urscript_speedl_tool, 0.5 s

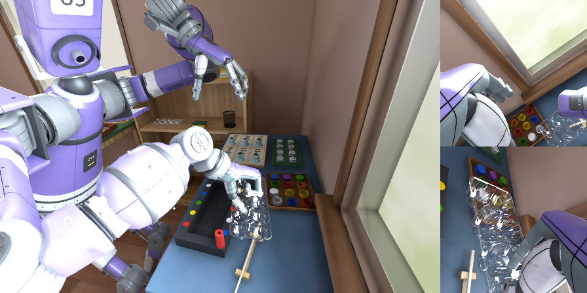R 43 364 365, 21 94 -28, 81 0 59, 7, tips 15 31 124, 16 60 125, 7 45 63, -10 43 56. L -14 112 484, 0 100 0, -97 0 26, 96, tips 15 12 123, 21 -106 124, 4 -106 125, -13 -107 122. Base. Camera 492, -4 46 89, 100 8 0

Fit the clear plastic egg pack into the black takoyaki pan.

speedl(in_tool([0.203, -0.052, -0.060, 0.08, 0.00, 0.25]), a=5) # right
rq_move(255) # right
set_thumb([0.000, 0.000, 0.000]) # right
set_index([-0.001, -0.002, -0.002]) # right
set_middle([0.000, 0.000, 0.000]) # right
set_ring([0.000, 0.000, 0.000]) # right
speedl(in_tool([0.000, 0.000, 0.000, 0.00, 0.00, 0.00]), a=5) # left
rq_move(0) # left
set_thumb([0.000, 0.000, 0.000]) # left
set_index([0.000, 0.000, 0.000]) # left
set_middle([0.000, 0.000, 0.000]) # left
set_ring([0.000, 0.000, 0.000]) # left
set_base([0.000, 0.000, 0.000])
